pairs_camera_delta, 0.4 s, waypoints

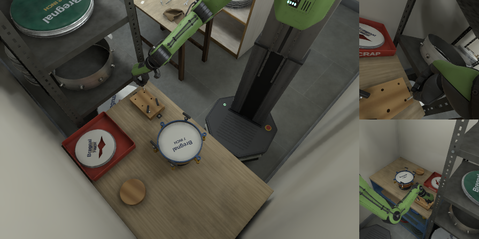R -184 -181 1212, 0 46 89, -99 -15 7, 5, tips 15 36 124, 24 56 125, 7 56 125, -10 42 56. Base. Camera 1116, 0 -46 -89

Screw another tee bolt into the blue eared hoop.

position x=+3 y=-34 z=-129 rotation rx=+0.2 ry=+7.6 rz=+13.8 grip=-5 thumb thumb_x=+3 thumb_y=+21 thumb_z=-8 index index_x=-2 index_y=-10 index_z=-4 middle middle_x=-1 middle_y=-11 middle_z=-5 ring ring_x=+0 ring_y=+0 ring_z=+0 | base forward=+0 left=+0 turn_left=+0.0
